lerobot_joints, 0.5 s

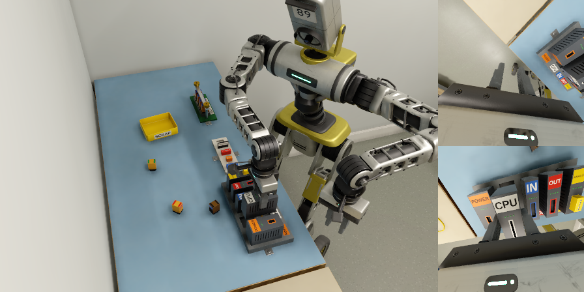R joints 92 -16 -89 44 -89 92 -87, 486 122 976, -1 0 -100, -53 -85 1, 42. L joints 120 59 -119 92 105 -88 29, 461 350 1023, 0 0 -100, 0 -100 0, 29. Torso joints 411. Base. Camera 1132 519 1883, -55 -48 -68, -66 75 0
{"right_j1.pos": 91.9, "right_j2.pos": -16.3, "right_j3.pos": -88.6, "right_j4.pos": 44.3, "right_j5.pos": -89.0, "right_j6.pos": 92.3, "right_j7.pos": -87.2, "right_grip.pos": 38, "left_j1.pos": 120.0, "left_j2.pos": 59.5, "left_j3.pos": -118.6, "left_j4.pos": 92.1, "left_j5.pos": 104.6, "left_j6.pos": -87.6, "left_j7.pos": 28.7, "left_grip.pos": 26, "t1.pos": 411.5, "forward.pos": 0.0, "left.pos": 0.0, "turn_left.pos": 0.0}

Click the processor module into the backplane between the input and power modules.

{"right_j1.pos": 88.5, "right_j2.pos": -15.8, "right_j3.pos": -90.7, "right_j4.pos": 45.0, "right_j5.pos": -90.7, "right_j6.pos": 88.8, "right_j7.pos": -86.9, "right_grip.pos": 29, "left_j1.pos": 120.0, "left_j2.pos": 59.5, "left_j3.pos": -118.6, "left_j4.pos": 92.1, "left_j5.pos": 104.6, "left_j6.pos": -87.6, "left_j7.pos": 28.7, "left_grip.pos": 26, "t1.pos": 411.6, "forward.pos": 0.0, "left.pos": 0.0, "turn_left.pos": 0.0}
